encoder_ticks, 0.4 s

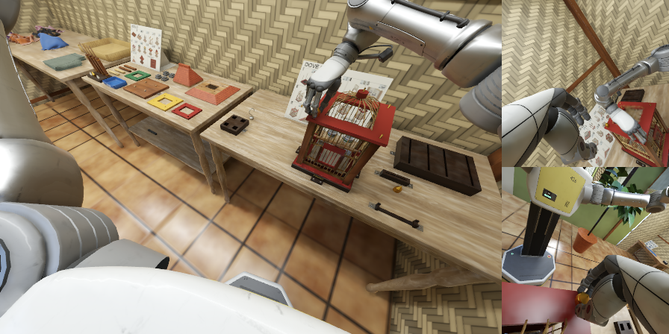R joints 97 32 -72 59 135 -96 -85, 664 -27 281, 0 0 -100, -74 68 0, 17, tips 15 31 134, 26 64 136, 7 64 135, -11 47 60. L joints 108 74 -63 101 113 -58 11, 634 150 581, 22 -26 -94, -60 72 -34, 42, tips 14 -22 134, 25 -80 135, 7 -80 135, -11 -80 131. Torso joints 670. Base. Camera 129 25 584, 61 20 -77, 31 -95 0
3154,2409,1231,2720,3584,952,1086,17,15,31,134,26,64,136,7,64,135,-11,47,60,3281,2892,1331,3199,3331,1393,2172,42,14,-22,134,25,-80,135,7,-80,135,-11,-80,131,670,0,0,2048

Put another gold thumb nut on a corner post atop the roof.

3158,2411,1236,2718,3586,947,1089,2,14,48,129,24,56,133,7,56,132,-11,46,61,3282,2892,1331,3200,3331,1393,2172,42,13,-22,134,25,-80,135,7,-80,135,-11,-81,131,670,0,0,2048
